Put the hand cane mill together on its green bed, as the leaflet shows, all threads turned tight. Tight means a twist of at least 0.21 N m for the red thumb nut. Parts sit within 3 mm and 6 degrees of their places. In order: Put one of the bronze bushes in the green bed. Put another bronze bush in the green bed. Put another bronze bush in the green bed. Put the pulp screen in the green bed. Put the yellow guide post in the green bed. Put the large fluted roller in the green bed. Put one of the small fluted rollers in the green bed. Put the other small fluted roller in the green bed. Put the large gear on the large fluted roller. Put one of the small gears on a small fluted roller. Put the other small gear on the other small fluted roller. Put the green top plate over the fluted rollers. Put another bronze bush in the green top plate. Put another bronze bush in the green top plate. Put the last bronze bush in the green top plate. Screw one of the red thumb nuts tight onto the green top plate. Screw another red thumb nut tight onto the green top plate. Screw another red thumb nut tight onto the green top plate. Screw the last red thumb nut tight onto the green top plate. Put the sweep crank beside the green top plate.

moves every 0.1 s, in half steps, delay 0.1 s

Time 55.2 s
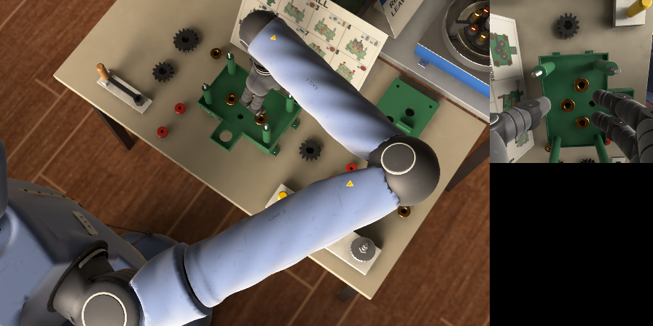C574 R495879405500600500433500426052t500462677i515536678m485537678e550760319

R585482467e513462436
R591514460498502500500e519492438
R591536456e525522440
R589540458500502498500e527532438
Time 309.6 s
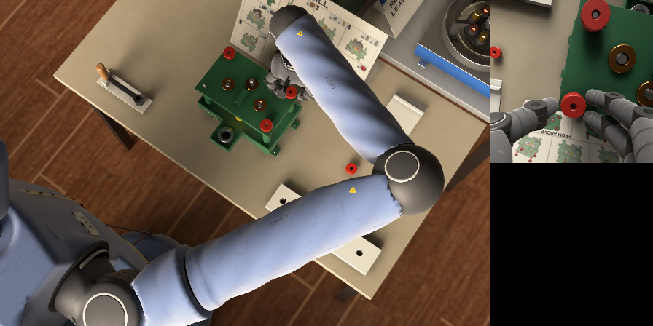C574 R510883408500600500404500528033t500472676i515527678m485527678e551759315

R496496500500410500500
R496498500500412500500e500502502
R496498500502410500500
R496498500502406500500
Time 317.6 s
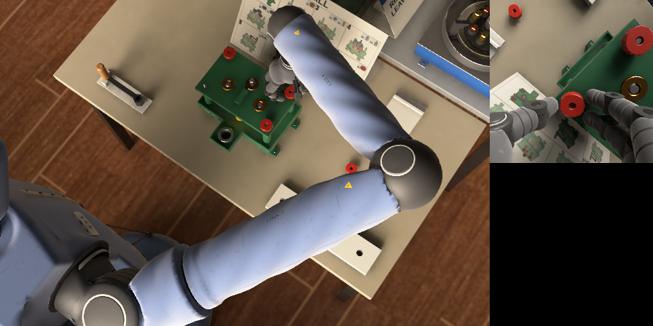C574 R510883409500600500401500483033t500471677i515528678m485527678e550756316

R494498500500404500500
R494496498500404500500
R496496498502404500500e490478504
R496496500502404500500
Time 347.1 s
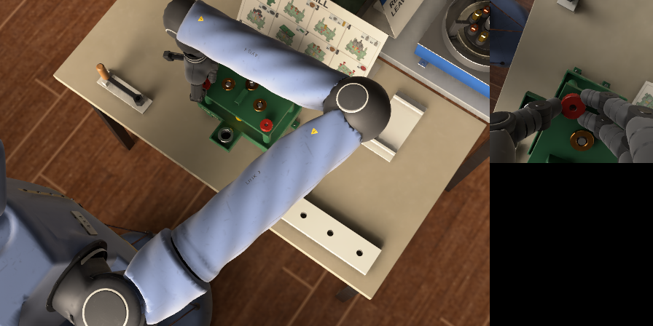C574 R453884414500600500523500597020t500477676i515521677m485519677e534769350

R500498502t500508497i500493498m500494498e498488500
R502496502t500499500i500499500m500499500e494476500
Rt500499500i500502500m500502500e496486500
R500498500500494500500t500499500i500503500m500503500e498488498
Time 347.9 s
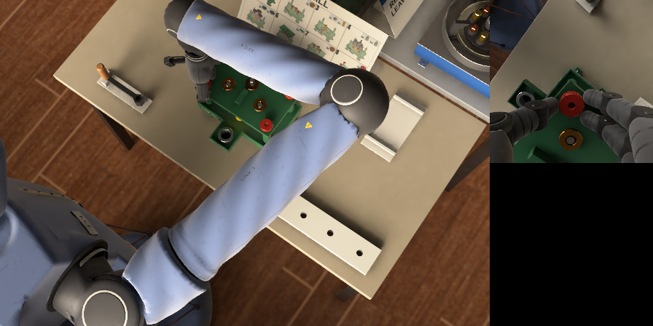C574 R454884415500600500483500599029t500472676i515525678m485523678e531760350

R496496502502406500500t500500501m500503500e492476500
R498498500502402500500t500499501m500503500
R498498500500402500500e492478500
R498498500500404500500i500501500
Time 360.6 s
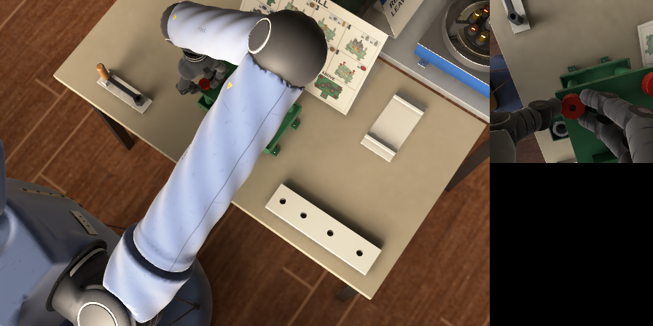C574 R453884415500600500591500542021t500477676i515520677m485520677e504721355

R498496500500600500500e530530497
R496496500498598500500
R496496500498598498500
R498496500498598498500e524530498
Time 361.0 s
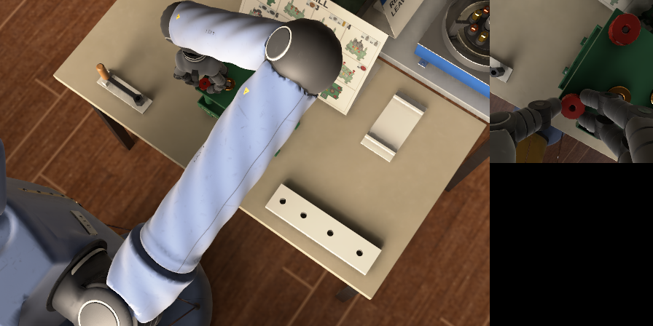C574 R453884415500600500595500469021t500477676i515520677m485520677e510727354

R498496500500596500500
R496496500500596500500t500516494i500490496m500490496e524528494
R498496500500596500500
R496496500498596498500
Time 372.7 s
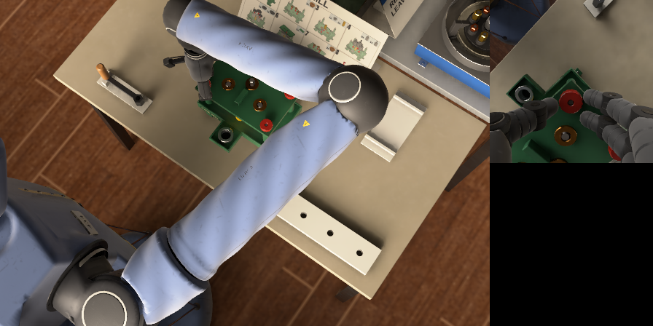C574 R453880415500600500487500599030t500472675i515525678m485523677e530757350

R472450514500468500500t500499501m500503501e476458508
R448476521500446500500m500502501e463478531
R434508523500432500500i500501500e453494549
R428530519500428500500e451506555
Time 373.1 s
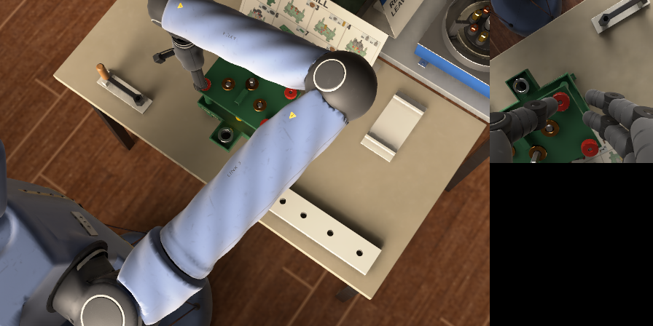C574 R444873419500600500452500588033t500471676i515527678m485527678e521747355

R428540515502428500500m500501500e451514555
R430542513502428500500e449516553
R432542511502428500500e449518551
R430542513502428502500e455534549
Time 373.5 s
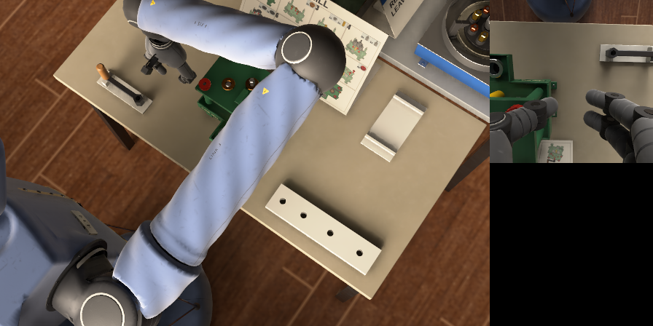C574 R430883422500600500414500550034t500471676i515528678m485528678e509749367

R430542513500428502500e455540549
R430544515500428500500e449530549
R430544515502426500500e439520549
R428544513502426500500e437514545
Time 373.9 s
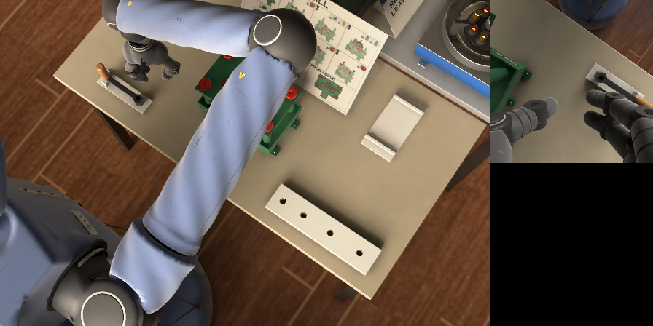C574 R417892425500600499400500504034t500471676i515528678m485528678e501754376

R430542513502428500500e435516543
R430542513502428500500e433516541
R432544513502428502500e433514537
R432546513502430502500e425516537
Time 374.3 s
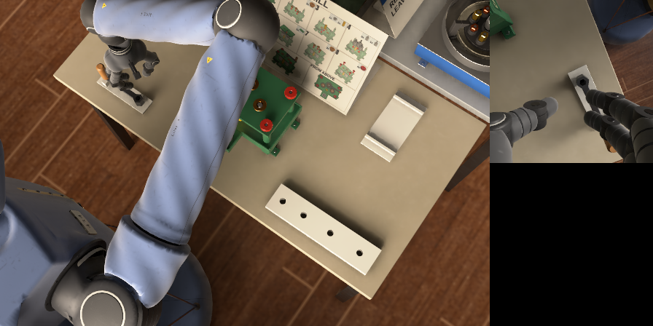C574 R402902428500600499413500451034t500471676i515528678m485528678e485757386

R434548513502438500500
R436550511502448500500
R454548507502468500500e468550523
R474538504502488502500e492552514
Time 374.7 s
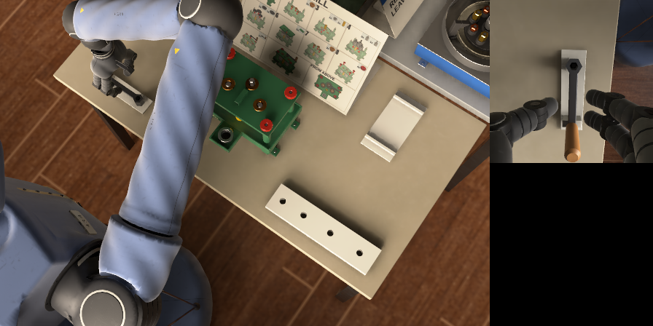C574 R388913431501600499441500419034t500471676i515528678m485528678e469761394

R490522500
hold
hold
hold
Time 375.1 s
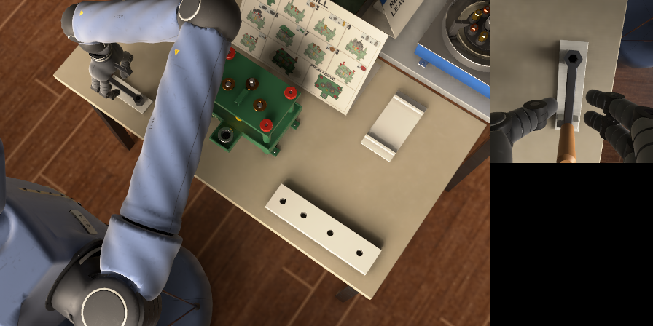C574 R386917432500600500443500418034t500471676i515528678m485528678e467768396

hold
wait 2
R502498498
hold
hold
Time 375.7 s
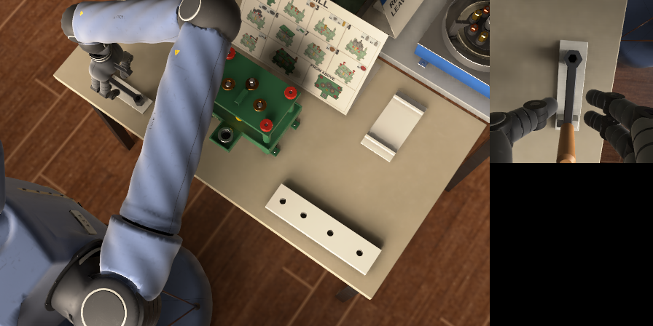C574 R387917432500600500443500418034t500471676i515528678m485528678e467768396

hold
R498492500500470500500e512522500
R498488500500440500500e512508498
R500488498500430500500
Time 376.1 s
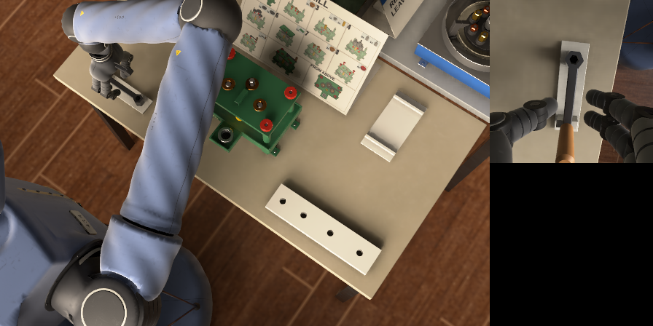C574 R386916432500600500456500410034t500471676i515528678m485528678e469769395

R500488498502428500500e496486498
R498490498502426500500e506502498
R500492500500426500500
R500490500500426500500e496494500
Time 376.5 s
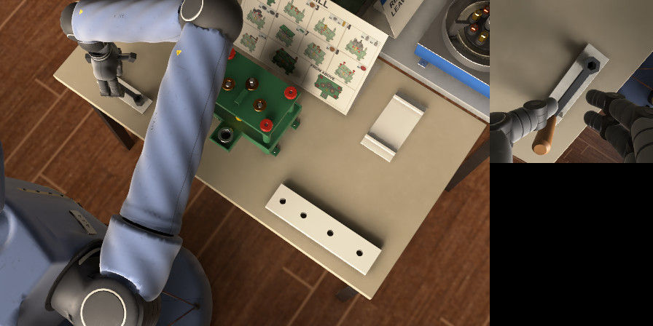C574 R387914432500600500503500400034t500471676i515528678m485528678e469767395

R498490498500426500500e508502498
R498492498502426500500
R500490500502426500500e502494498
R500490498500426500500e506502498
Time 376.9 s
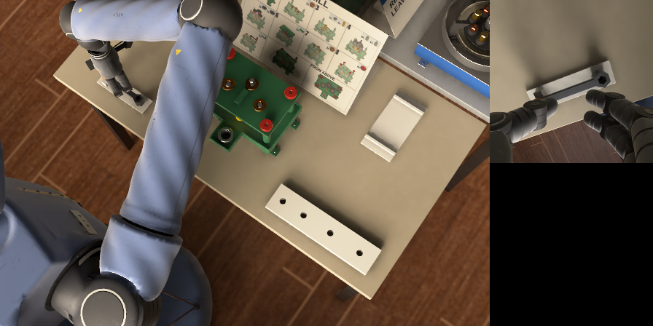C574 R387913432500600500561500421034t500471676i515528678m485528678e468764395

R500492498500426500500e500490498
R500490500502426500500e492478498
R498490500502426500500e506498498
R498494498500426500500e502504500
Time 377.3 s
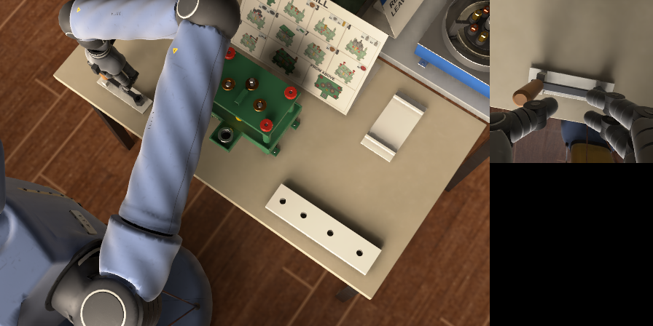C574 R387911432500600500594500466034t500471676i515528678m485528678e468762394

R500500498500426500500e496496500
R500502500500426500500e506508500
R498506500500428500500
R498506500502428500500e504514502
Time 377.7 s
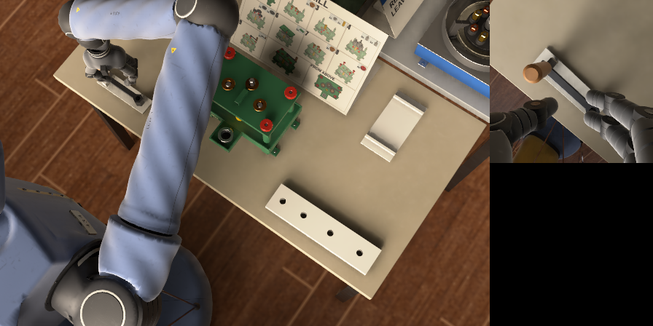C574 R387911432500600500598500521034t500471676i515528678m485528678e467762395

R498504498502426500500e508520502
R498506498500426500500
R500508498500430500500
R498516498500450500500
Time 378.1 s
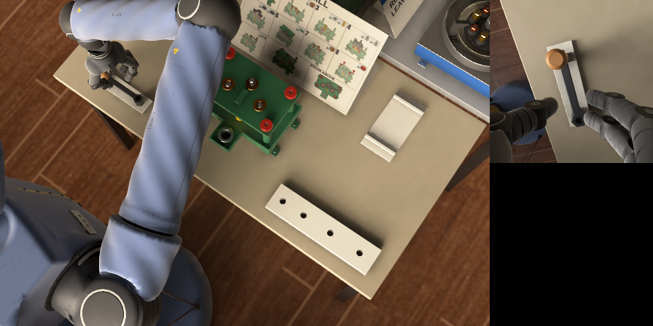C574 R387913432500600500577500564034t500471676i515528678m485528678e467763395

R498522500500474500500
R498516500500490502500
hold
hold
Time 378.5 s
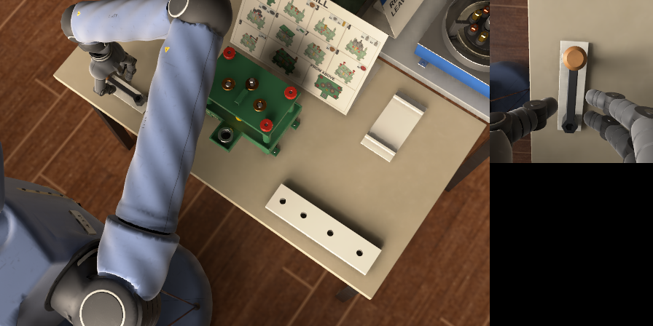C574 R387917432500600500558500581034t500471676i515528678m485528678e464763396

hold
hold
R500518498
R502538498500498498500
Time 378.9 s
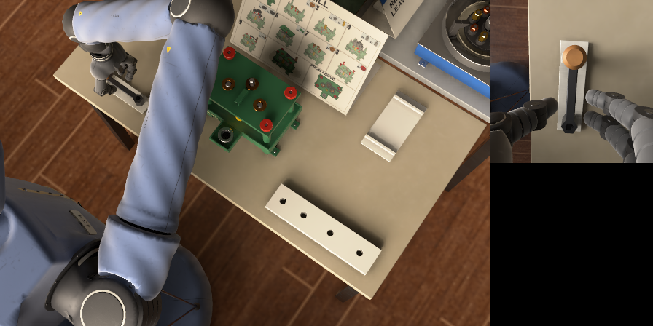C574 R387917432499600500559500581034t500471676i515528678m485528678e464763396

R500546498
R498544498e506554508
R500534498e520560504
R500520498e522546500
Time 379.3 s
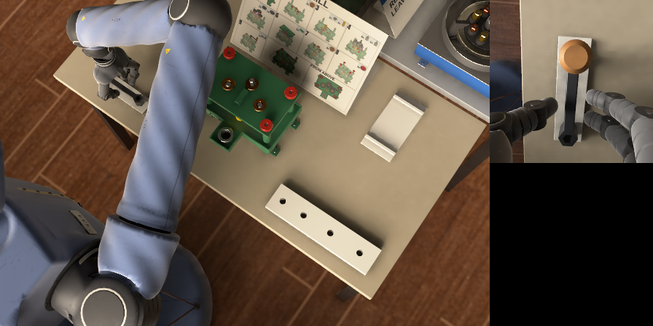C574 R387927432500600500558500582034t500471676i515528678m485528678e465774398

R498508498502500500500
hold
hold
hold
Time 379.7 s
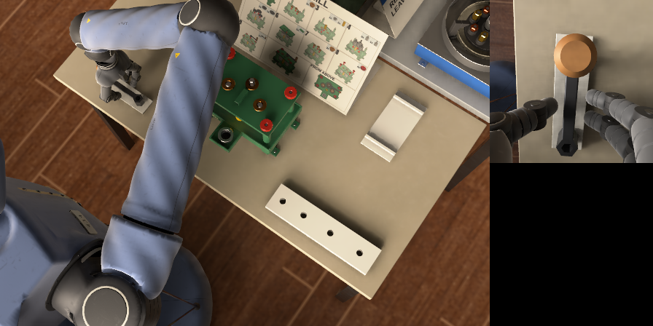C574 R387929432500600500558500582034t500471676i515528678m485528678e466777398

R500498498
Rt500504500i500496500m500495500
R498498498
Rt500505500i500496500m500495500
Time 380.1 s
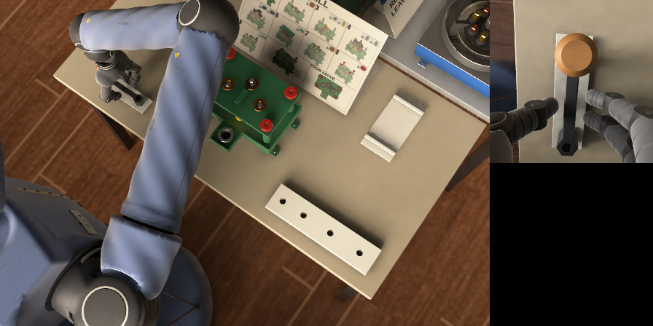C574 R387929432500600500558500582028t500474676i515525678m485525678e466777398

Rt500504500i500496500m500495500
Rt500504500i500496500m500495500
Rt500504500i500496500m500495500
Rt500504500i500496500m500495500
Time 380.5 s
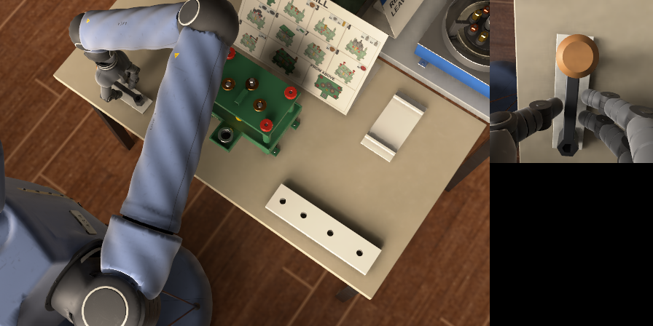C574 R387929432500600500558500582020t500478676i515521678m485520678e466777398

Rt500504500i500496500m500495500
Rt500499500i500496500m500495500
Rt500499500i500496500m500499500
Ri500496500m500500499
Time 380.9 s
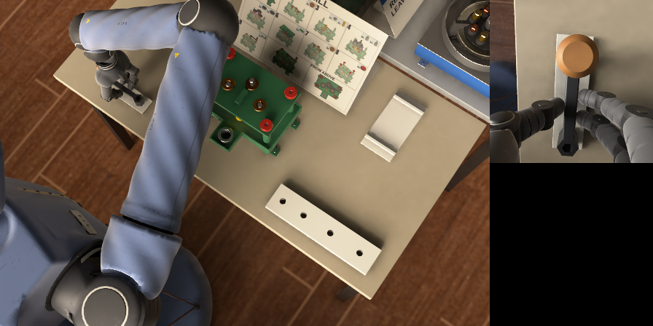C574 R387929432500600500558500582014t500479677i515516678m485516679e466777398

Ri500501500m500498499
Rt500509497i500495498m500491497
Rt500517493i500488495m500485495
Rt500523490i500483493m500482493
Rt500522490
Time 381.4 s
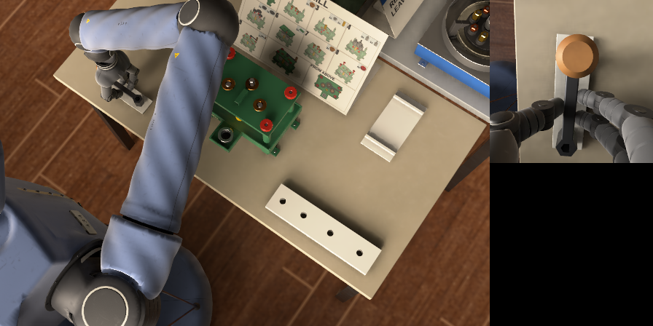C574 R387929432500600500558500582011t500481676i515515678m485514678e466777398

Ri500484493m500482492
hold
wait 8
R498490500
R498480500
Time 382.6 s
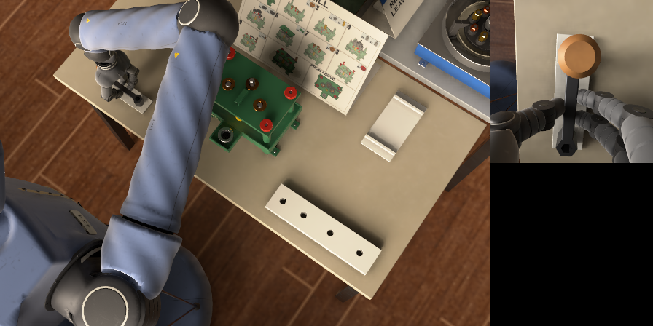C574 R387929432500600500558500582010t500482676i515515677m485514678e466776398

R502464498
R508448494500502500500
R518434490500510500500
R528424484500524500500
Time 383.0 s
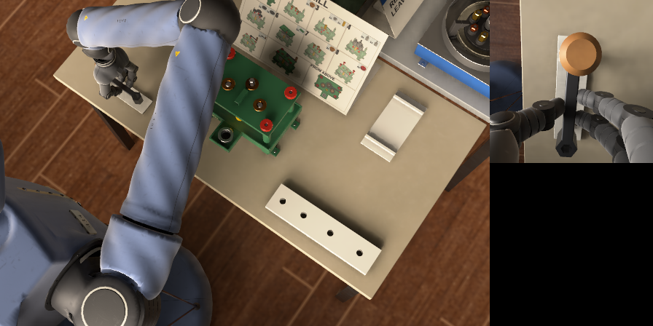C574 R388923432500600500558499581010t500482676i515515677m485514678e468772396

R538418481500542500500
R544416479498558500500
R548418479498566500500
R548420477498570500500
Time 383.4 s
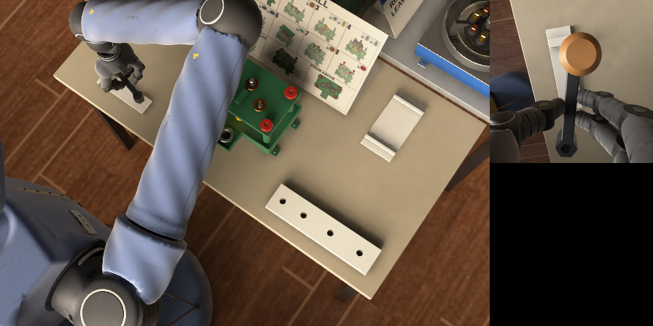C574 R397904427500600501583500556010t500482676i515515677m485514678e483760388

R552424477498572500500
R560430475498572500500
R566436473498572498500
R570444473498572498500e569478447
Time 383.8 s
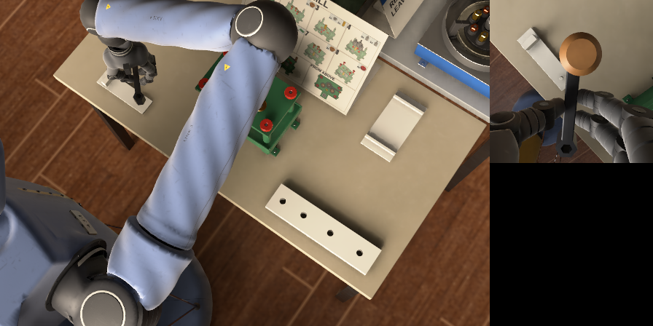C574 R408890423500600500599500512010t500482676i515515677m485514678e495756380

R574452473498572498500e571482443
R578458471498570500500e573490439
R580464471498570500500e571494437
R584466473498572498500e569494435
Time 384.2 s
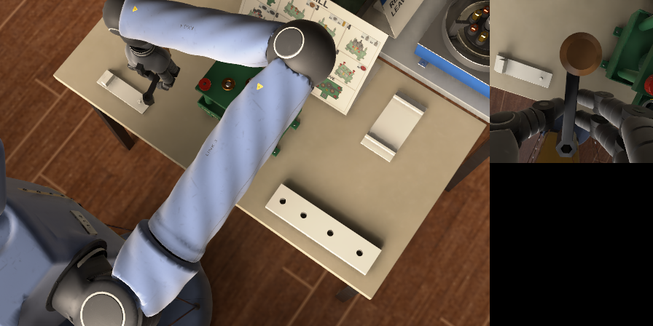C574 R424879417500600500591500460010t500482676i515515677m485514678e511752367

R584468473498572498500e565496433
R582466473500570498500e561490429
R582468471500570498500e545462427
R582472471498570498500e543458425
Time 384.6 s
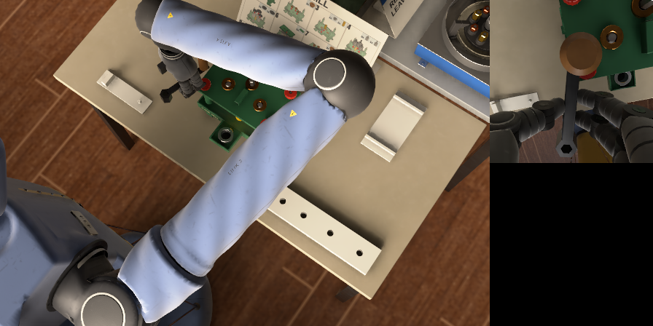C574 R446872410500600500552500415010t500482676i515515677m485514678e528747348

R584474473498570498500e549482425
R588480475498572500500e555504423
R590484478498572500500
R590488480498570498500
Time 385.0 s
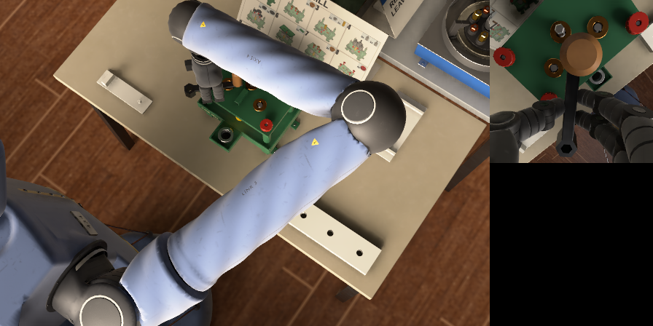C574 R462868405499600500507500400010t500482676i515515677m485514678e536745335

R588492479498568498500e539510433
R586496479500566498500e525482434
R584502481500554498500e521482440
R578506485500534498500e523502448
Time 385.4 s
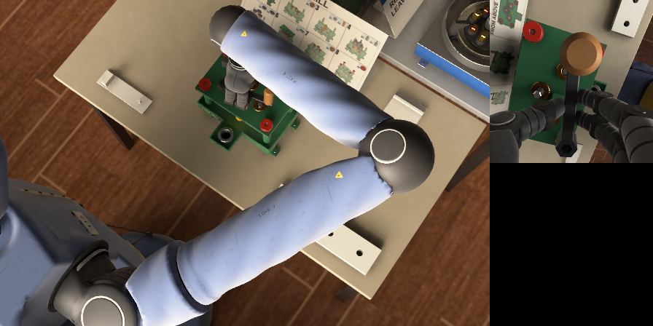C574 R483867400499600500457499410010t500482676i515515677m485514678e545745319

R560514487498518498500
R534520493500508498500
R514518496
hold
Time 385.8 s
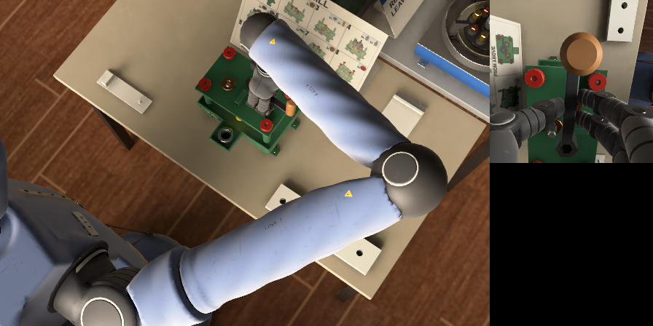C574 R496871398499600500441499419010t500482676i515515677m485514678e549747311

hold
hold
hold
hold
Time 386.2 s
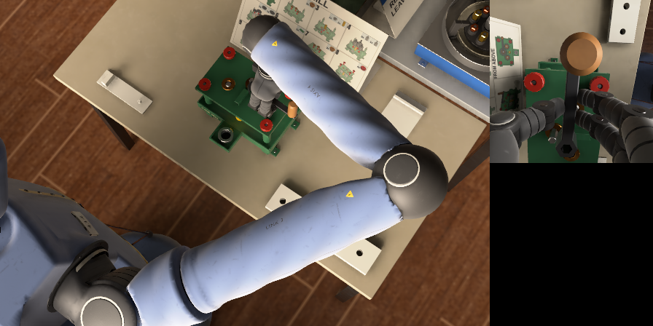C574 R497872398500600500441500419010t500482676i515515677m485514678e549747311

hold
hold
R496496500
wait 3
R494498518498500498500
